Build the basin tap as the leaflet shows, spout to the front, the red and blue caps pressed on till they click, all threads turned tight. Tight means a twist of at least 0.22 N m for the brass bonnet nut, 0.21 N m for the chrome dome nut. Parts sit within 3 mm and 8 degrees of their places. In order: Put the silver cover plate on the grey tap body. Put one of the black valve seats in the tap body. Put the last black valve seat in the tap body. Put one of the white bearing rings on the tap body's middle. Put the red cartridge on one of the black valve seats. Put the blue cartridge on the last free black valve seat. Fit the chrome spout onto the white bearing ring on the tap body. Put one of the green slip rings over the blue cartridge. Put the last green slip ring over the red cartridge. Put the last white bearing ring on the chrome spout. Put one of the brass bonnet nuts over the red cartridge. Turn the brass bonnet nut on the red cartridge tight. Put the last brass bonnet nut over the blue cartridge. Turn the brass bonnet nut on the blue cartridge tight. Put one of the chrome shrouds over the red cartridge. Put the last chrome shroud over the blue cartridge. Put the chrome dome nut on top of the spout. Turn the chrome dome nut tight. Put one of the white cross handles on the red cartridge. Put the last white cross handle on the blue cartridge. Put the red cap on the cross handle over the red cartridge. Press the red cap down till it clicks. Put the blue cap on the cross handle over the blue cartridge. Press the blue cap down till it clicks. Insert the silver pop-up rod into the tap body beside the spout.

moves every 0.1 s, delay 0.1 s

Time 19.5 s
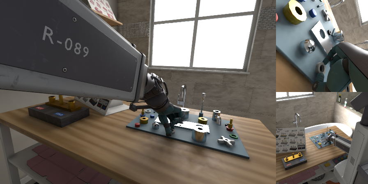C513 R537566370535592481546501589008t517528603i517568605m507533578r492529571l483531562e499510332

Ri500501500
R501501500t500498501l500499500
Ri500501500
Rt500496501i500503500
Rt499494501i499508500m500501503r500500502l500501502
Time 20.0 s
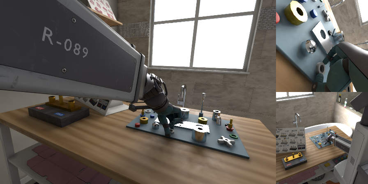C513 R537566370535592481546501589011t517525604i518569605m507533579r492529572l482530563e499511332

Rt499496500i498508500m500502505r500501503l500502504
Ri499507500m500503506r500501503l500501504
Rt500499500i500502500m500502505r500501503l500501503
Ri500499500m500502503r499501503l500501502
Ri500498500l500501502
Ri500498500l500500503
